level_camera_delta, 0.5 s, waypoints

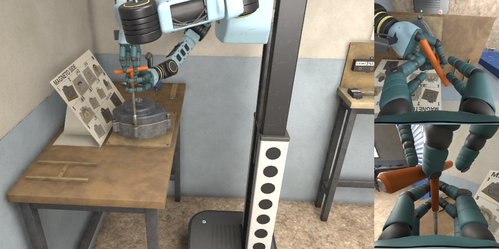R -204 429 1093, -57 -1 -82, -82 -1 57, 0, tips 18 -8 131, 19 5 131, -19 6 130, -19 -7 130. L -193 363 1104, 0 100 -1, -3 -1 -100, 41, tips 19 28 131, 19 -29 131, -19 -29 131, -19 28 131. Base. Camera 1520, 0 47 88, 100 0 0

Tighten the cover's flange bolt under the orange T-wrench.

R500500500t500502499i500497498m500497499r500503498 L500508500500500500485t500493500i500509500m500507501r500494500 B500500500
